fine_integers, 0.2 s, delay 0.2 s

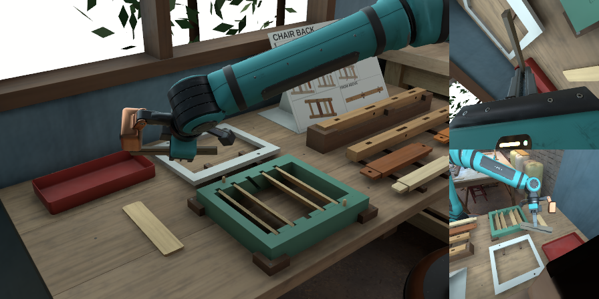R 868 -71 120, 27 -65 -71, 0 74 -67, 6. Camera 754 812 575, 1 -89 -46, -100 0 -2
86804,-7091,12003,-1385,26844,-10394,594

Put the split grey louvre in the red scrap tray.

93063,-11450,11990,-6060,25073,-9609,0
